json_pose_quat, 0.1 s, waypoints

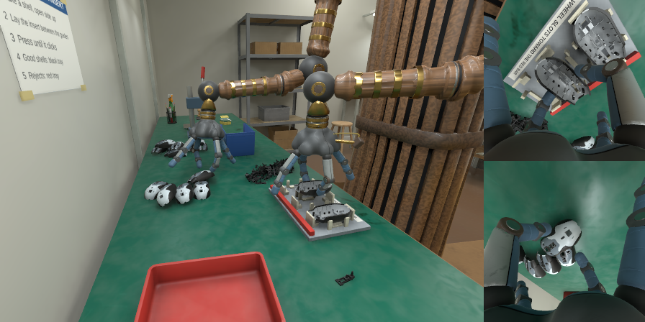R 575 -229 63, 13 19 -97, -48 87 11, 68, tips 0 -44 179, 141 0 162, 0 44 179, -143 0 160. L 282 67 81, -4 0 -100, 0 100 0, 57, tips 0 38 179, 129 0 170, 0 -39 179, -123 0 173. Camera 651 644 401, -23 -91 -35, -97 25 -1
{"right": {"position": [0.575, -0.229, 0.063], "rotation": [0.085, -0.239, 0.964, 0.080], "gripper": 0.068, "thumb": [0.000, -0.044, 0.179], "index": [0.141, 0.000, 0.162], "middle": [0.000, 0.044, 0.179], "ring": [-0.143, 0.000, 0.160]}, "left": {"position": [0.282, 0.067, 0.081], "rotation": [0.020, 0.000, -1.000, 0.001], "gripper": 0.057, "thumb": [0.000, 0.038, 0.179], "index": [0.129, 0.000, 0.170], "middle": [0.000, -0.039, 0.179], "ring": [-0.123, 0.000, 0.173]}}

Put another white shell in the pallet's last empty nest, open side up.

{"right": {"position": [0.575, -0.230, 0.054], "rotation": [0.037, -0.245, 0.961, 0.120], "gripper": 0.069, "thumb": [0.000, -0.045, 0.179], "index": [0.144, 0.000, 0.159], "ring": [-0.147, 0.000, 0.157]}, "left": {"position": [0.281, 0.067, 0.066], "rotation": [0.017, -0.003, -1.000, 0.001], "gripper": 0.041, "thumb": [0.000, 0.035, 0.177], "index": [0.128, 0.000, 0.170], "middle": [0.000, -0.034, 0.177], "ring": [-0.128, 0.000, 0.170]}}
